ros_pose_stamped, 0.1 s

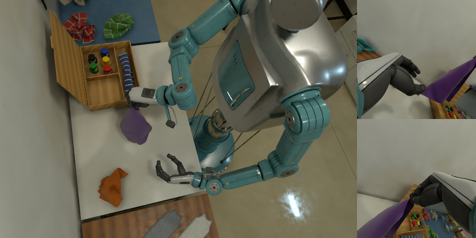R 504 25 442, 33 -17 -93, 82 -43 37, 0, tips 14 41 125, 22 50 125, 4 47 124. L 412 207 250, 38 -92 -9, -92 -38 0, 34, tips 15 -22 124, 21 -71 125, 4 -71 125. Base. Camera 531 404 1275, -20 -33 -92, -96 23 12
right_pose: {position: {x: 0.5040, y: 0.0250, z: 0.4416}, orientation: {x: 0.840, y: 0.509, z: 0.098, w: 0.162}}
right_gripper: {position: 0.0000}
right_thumb: {thumb_x: 0.0141, thumb_y: 0.0412, thumb_z: 0.1247}
right_index: {index_x: 0.0222, index_y: 0.0497, index_z: 0.1255}
right_middle: {middle_x: 0.0037, middle_y: 0.0467, middle_z: 0.1244}
left_pose: {position: {x: 0.4121, y: 0.2072, z: 0.2500}, orientation: {x: 0.615, y: -0.409, z: 0.560, w: 0.375}}
left_gripper: {position: 0.0339}
left_thumb: {thumb_x: 0.0147, thumb_y: -0.0222, thumb_z: 0.1240}
left_index: {index_x: 0.0213, index_y: -0.0710, index_z: 0.1255}
left_middle: {middle_x: 0.0042, middle_y: -0.0712, middle_z: 0.1254}
base: {forward: 0.0000, left: 0.0000, turn_left: 0.000}

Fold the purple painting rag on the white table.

right_pose: {position: {x: 0.5040, y: 0.0250, z: 0.4417}, orientation: {x: 0.840, y: 0.509, z: 0.098, w: 0.162}}
right_thumb: {thumb_x: 0.0175, thumb_y: 0.0631, thumb_z: 0.1157}
right_index: {index_x: 0.0193, index_y: 0.0347, index_z: 0.1191}
right_middle: {middle_x: 0.0049, middle_y: 0.0416, middle_z: 0.1221}
left_gripper: {position: 0.0337}
left_thumb: {thumb_x: 0.0146, thumb_y: -0.0223, thumb_z: 0.1241}
left_index: {index_x: 0.0211, index_y: -0.0706, index_z: 0.1256}
left_middle: {middle_x: 0.0041, middle_y: -0.0717, middle_z: 0.1256}
base: {forward: 0.0000, left: 0.0001, turn_left: 0.000}
